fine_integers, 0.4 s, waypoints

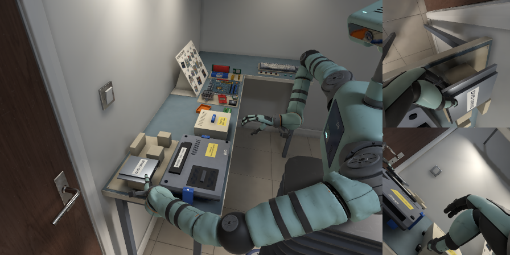R 336 -298 125, 69 15 -71, 69 15 71, 59, tips 13 4 105, 18 75 105, 3 75 106. L 655 112 73, 61 -79 9, -5 7 100, 7, tips 13 -30 106, 19 -49 106, 2 -49 106. Base. Camera 280 698 777, 27 -78 -56, -94 -33 2
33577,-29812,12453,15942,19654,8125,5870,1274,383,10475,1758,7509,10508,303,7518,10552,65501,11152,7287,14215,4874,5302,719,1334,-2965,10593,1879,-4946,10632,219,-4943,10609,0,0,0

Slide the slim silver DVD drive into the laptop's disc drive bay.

33537,-29715,11995,15945,19656,8120,5862,1284,318,10471,1754,7512,10505,299,7520,10547,65254,10910,9101,14207,4875,5296,0,1351,-5610,9509,1741,-3746,10206,344,-3997,10214,8,8,-5
